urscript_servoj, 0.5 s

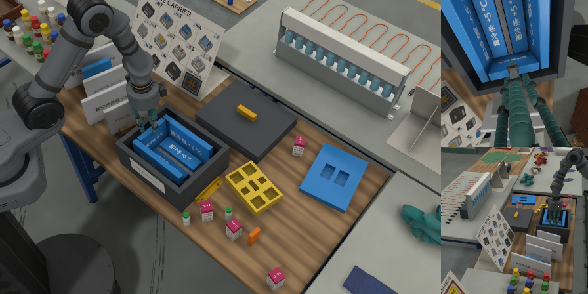R joints -27 10 37 127 -5 18 42, 487 156 131, 0 0 -100, -50 -86 0, 35. Torso joints 814. Base. Camera 376 -831 1345, 21 55 -81, 94 -33 2
servoj([-0.4639, 0.1734, 0.6387, 2.2207, -0.0788, 0.3227, 0.7327])
rq_move(185)
set_torso([0.814])
set_base([0.000, 0.000, 0.0000])

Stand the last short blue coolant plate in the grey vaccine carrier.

servoj([-0.5750, 0.1358, 0.5289, 2.1749, -0.1135, 0.5046, 0.8648])
